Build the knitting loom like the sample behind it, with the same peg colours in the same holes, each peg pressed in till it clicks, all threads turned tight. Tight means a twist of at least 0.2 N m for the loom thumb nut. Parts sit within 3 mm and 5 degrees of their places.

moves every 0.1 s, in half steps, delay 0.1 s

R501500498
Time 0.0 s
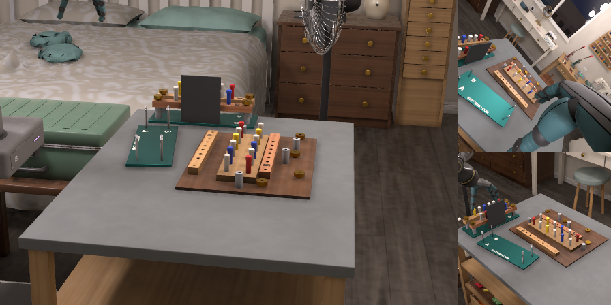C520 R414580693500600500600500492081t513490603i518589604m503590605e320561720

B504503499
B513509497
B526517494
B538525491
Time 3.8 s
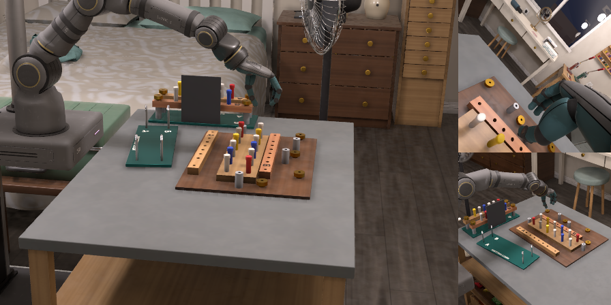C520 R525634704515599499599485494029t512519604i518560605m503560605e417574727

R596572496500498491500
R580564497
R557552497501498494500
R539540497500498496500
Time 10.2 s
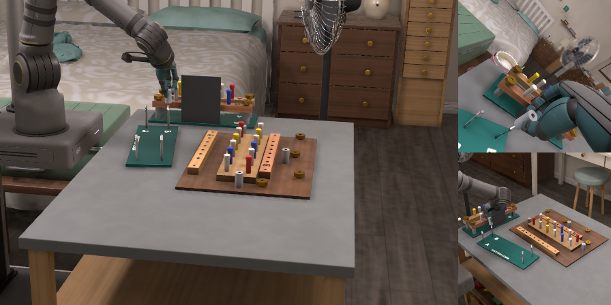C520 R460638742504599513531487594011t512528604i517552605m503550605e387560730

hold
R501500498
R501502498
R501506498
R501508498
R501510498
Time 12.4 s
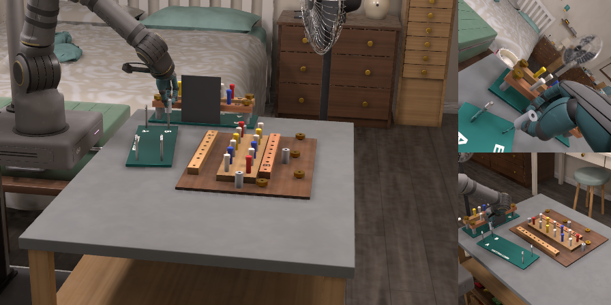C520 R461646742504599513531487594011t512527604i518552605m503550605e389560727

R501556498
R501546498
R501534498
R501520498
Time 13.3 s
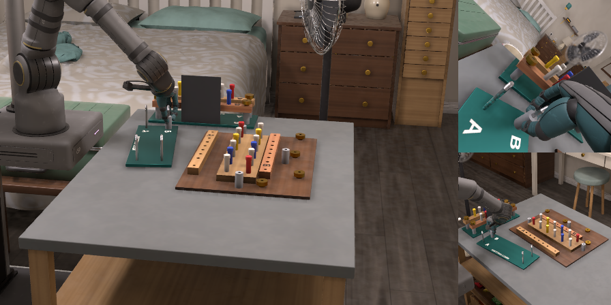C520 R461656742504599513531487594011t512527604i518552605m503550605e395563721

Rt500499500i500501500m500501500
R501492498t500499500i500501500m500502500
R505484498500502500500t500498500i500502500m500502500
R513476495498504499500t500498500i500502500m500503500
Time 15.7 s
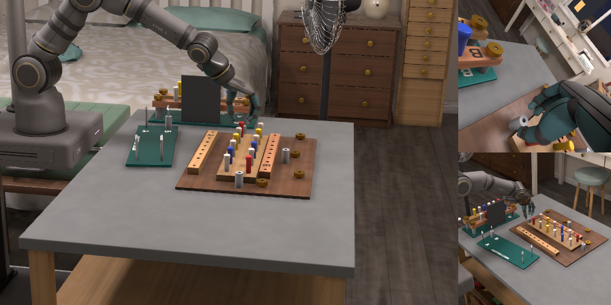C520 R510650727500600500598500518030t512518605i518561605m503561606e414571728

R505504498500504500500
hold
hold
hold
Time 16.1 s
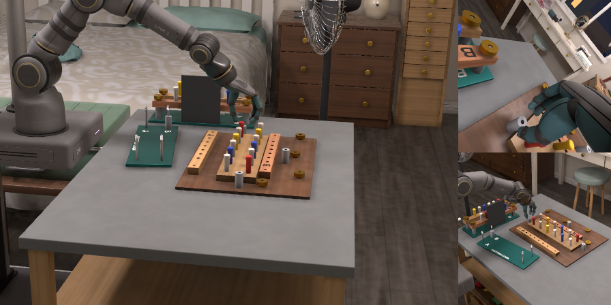C520 R511650727500600500599500516030t512518605i518561605m503561606e415572729

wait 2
R498512499t500506500i500495500m501494500
R496526498
R496536498t500506500i500495500m500494500
R498534499t500505500i500495500m500494500
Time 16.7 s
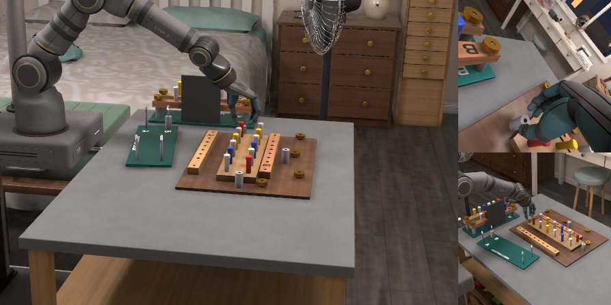C520 R511653727500600500599500516021t513523605i518557605m504556606e415572729

R501524498t500504500i500495500m500494500
Rt500505500i500495500m500494500
Rt500503500i500494500m500494499
Rt500503499i500498499m500499499
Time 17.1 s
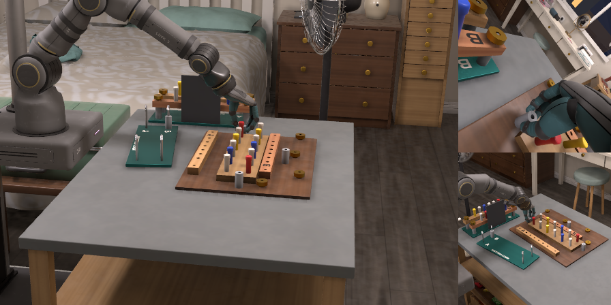C520 R511657727500600500599500516012t513526605i518552606m503550606e416573728

Rt501508497i499496498m500498498
Rt501510497i499496498
hold
R498496499i500494498m500497499
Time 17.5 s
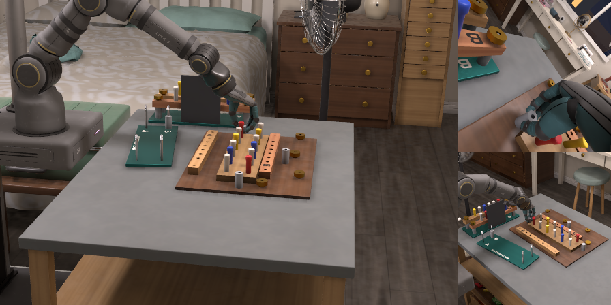C520 R511657727500600500599500516011t513527604i518552605m503549605e417574728

R498478499
R496458500500496500500
R490442502500482500500
R480440504500468500500
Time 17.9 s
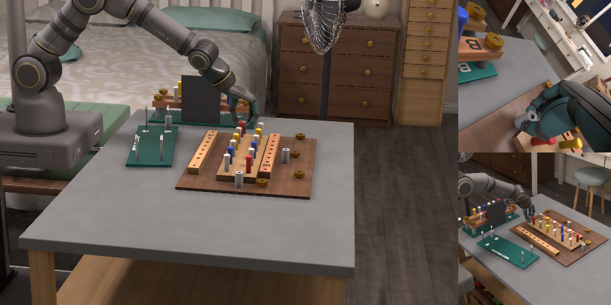C520 R511653727500600500599500517011t513527604i518551605m503549605e415573728

R466444506500458500500
R453452510500454500500
R440466513500452500500
R435476515500450500500
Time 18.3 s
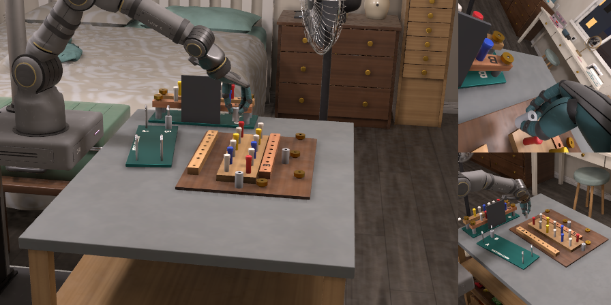C520 R505644728500600500592500539011t513527604i518551605m503549605e410569725

R430484515502450501500
R430488515502450501500
R430492515502450501500
R430492515500450500500
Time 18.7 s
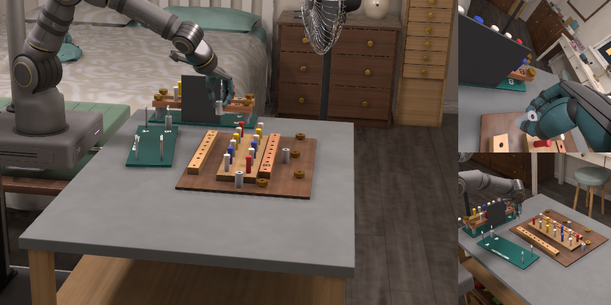C520 R494641731501600500578500563011t513527604i518551605m503549605e404566723

R430492515499450502500
R430490515499452502500
R430490515501452503500
R429492514502452501500
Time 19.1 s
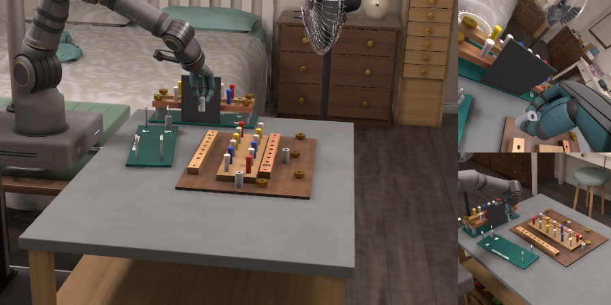C520 R482640734501600499557500582011t513527604i518551605m503549605e399564723

R429492514502450501500
R430492515502450501500
R430490515499450502500
R430490515499452502500
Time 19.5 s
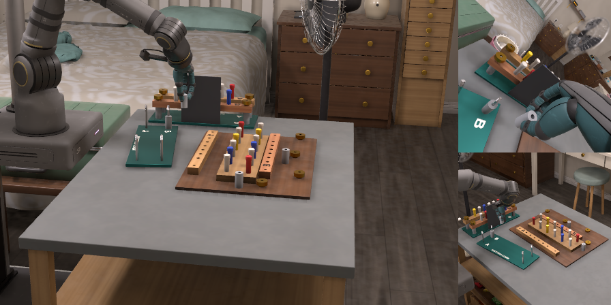C520 R470639736501600500532500595011t513527604i518551605m503549605e395562725

R429490517499452502500
R429492517502450501500
R430492515502450501500
R431494513502452501500
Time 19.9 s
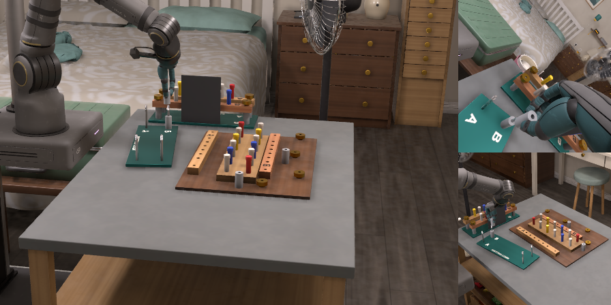C520 R459637739501600500505500600011t513527604i518551605m503549605e391561728

R438494512499458502500
R447498512499464502500
R460502509499472502500
R472504506500478500500
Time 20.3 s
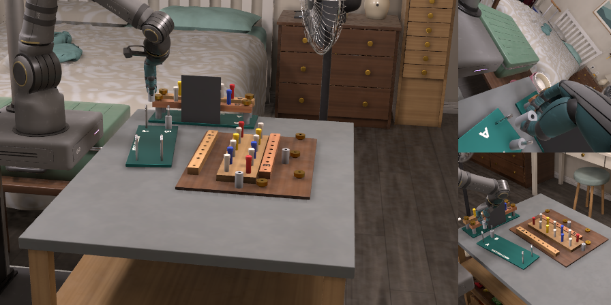C520 R449637741500600500481500598011t513527604i518551605m503549605e387559732

R483506503500486500500
R491506500500490500500
hold
R500502500
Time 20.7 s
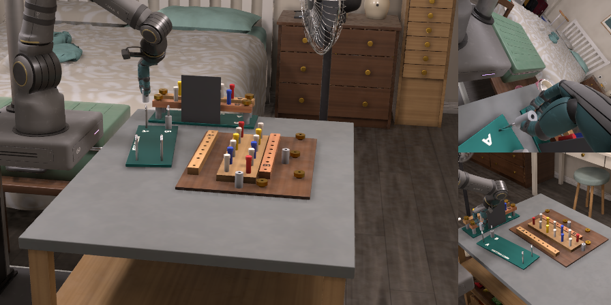C520 R446638742500600500473500596011t513527604i518551605m503549605e386559733

hold
hold
Rt500509497
R503500499
R503504499
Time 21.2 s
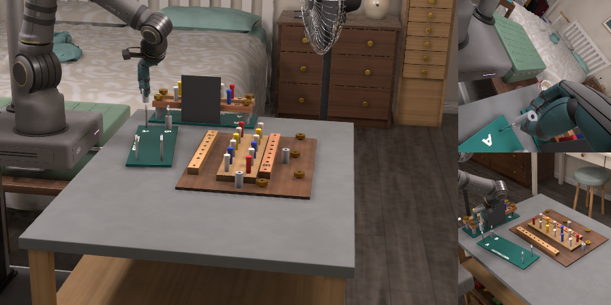C520 R446638742500600500472500596011t512527604i518551605m503549605e386559733

R503508499
R500510500
R500510500
R500510500
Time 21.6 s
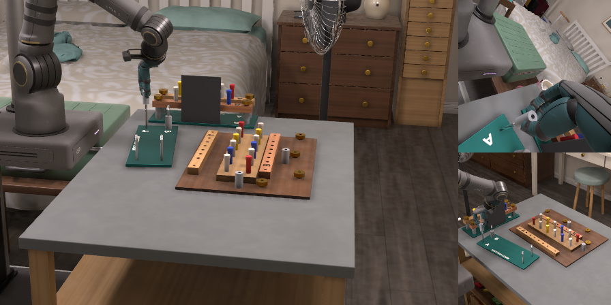C520 R446639742500600500472500596011t512527604i518551605m503549605e387559732

R501512498
R501512498
R501512498
R500510500
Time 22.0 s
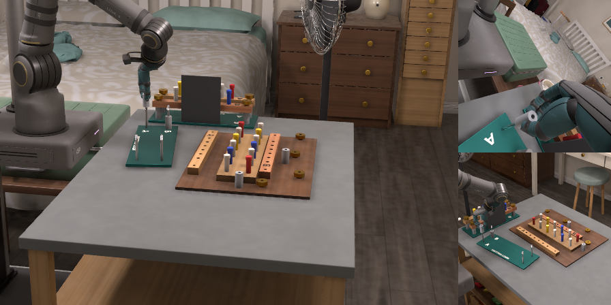C520 R446641742500600500472500596011t512527604i518551605m503549605e387560732

hold
hold
hold
hold
R501512498
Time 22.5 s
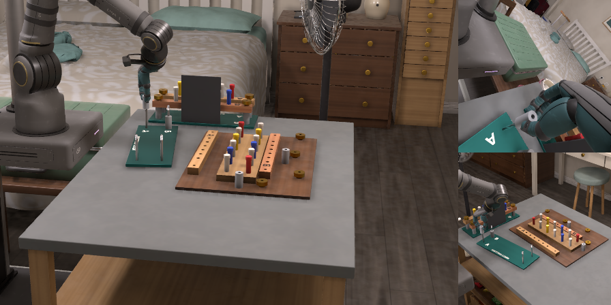C520 R446642742500600500472500596011t512527604i518551605m503549605e388560731

R501526498
R501544498
R501552498
R500556500
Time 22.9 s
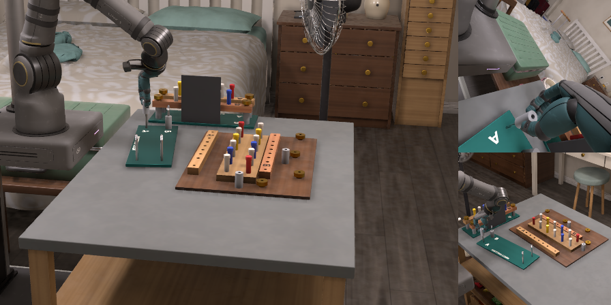C520 R446647742500600500472500596011t512527604i518551605m503549605e389560730

R500552500
R500540500
R501528498
hold
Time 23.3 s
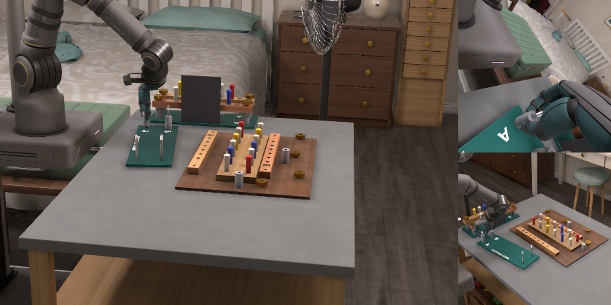C520 R446655742500600500472500596011t512527604i518551605m503549605e393562727

hold
hold
R500500500
hold
hold
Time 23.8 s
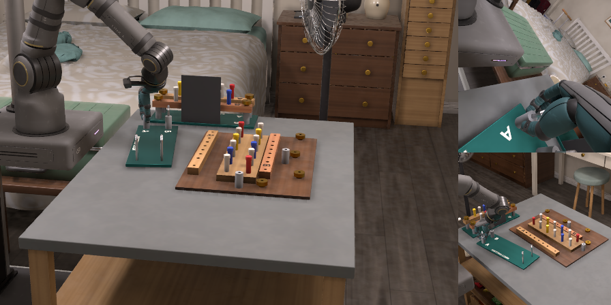C520 R446656742500600500472500596011t512527604i518551605m503549605e394562726

R500498500t501504499i499497499m500499500
R501496498t500501500i500499500m500499500
R501494498t500499500i500501500m500501500
R501490498t500498500i500502500m500502500
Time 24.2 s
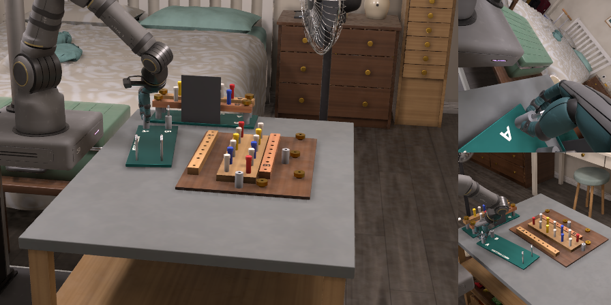C520 R446656742500600500472500596012t512527604i518552605m503550606e394562726

R501474498502502501500t500498500i500503500m500503500
R504456497502506501500t500497500i500503500m500503500
R510436494502518501500t500493500i500507500m500509500
R520428487502532501500
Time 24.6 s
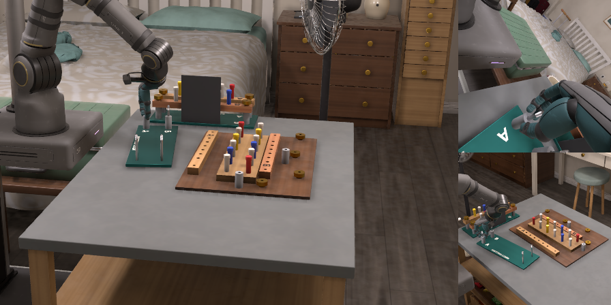C520 R446653742500600500473500596017t512524604i518555605m503552606e393561727

R533432478502542501500
R547446467502546501500t501498500
R561466458502546501500
R570482452502548501500
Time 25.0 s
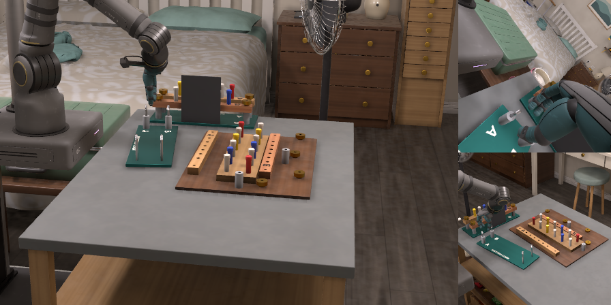C520 R450642739500600501493499600029t512518604i518560605m503560606e388560730

R575494448502550501500
R577498448503550499500
R577500448503550499500
R578500449501550498500
